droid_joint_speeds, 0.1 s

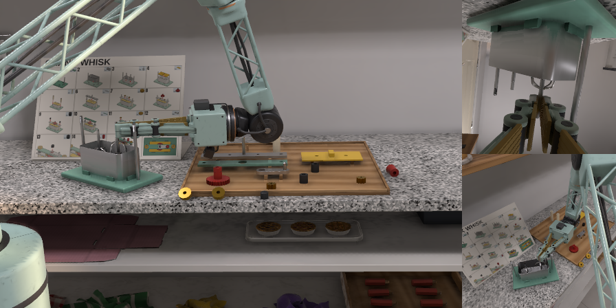R joints 85 55 104 36 107 12, 268 -467 131, 49 87 0, -87 49 0, 6. Torso joints 49. Base. Camera -1131 209 492, 79 -55 -27, -58 -81 -3

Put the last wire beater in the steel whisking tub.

[0.00, 0.02, 0.00, 0.00, -0.01, -0.01, 1.00, 0.000, 0.000, 0.000, 0.00]
